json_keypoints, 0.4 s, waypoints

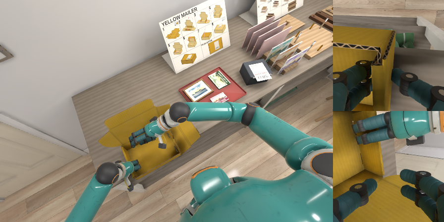R 427 134 960, 15 79 -59, 5 59 80, 29, tips 0 -24 146, 12 23 147, -12 23 147. L 379 222 831, 16 -14 -98, 3 99 -14, 4, tips 0 10 143, 12 -11 145, -12 -11 145. Base. Camera 158 70 1609, 45 -15 -88, -48 -87 -11
{"right": {"points": [409.6, 39.6, 1031.5, 426.0, 119.7, 940.2, 428.6, 149.1, 979.9], "thumb": [0.0, -23.5, 145.9], "index": [11.5, 22.7, 146.8], "middle": [-11.5, 23.4, 147.0]}, "left": {"points": [360.4, 239.1, 948.6, 379.7, 234.1, 829.6, 379.1, 210.8, 832.8], "thumb": [0.0, 9.9, 142.6], "index": [11.5, -10.6, 144.7], "middle": [-11.5, -10.8, 144.7]}, "base": [0.0, 0.0, 0.000]}

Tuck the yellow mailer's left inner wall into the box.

{"right": {"points": [411.3, 71.8, 995.2, 434.8, 167.8, 925.4, 437.1, 182.1, 952.7], "thumb": [0.0, -13.7, 145.9], "index": [11.5, 12.7, 146.9], "middle": [-11.5, 12.9, 147.0]}, "left": {"points": [360.5, 239.0, 948.7, 379.7, 232.4, 830.0, 379.2, 212.6, 832.7], "thumb": [0.0, -9.9, 131.5], "index": [11.5, 2.0, 139.1], "middle": [-11.5, 3.3, 138.7]}, "base": [0.0, -0.1, 0.000]}
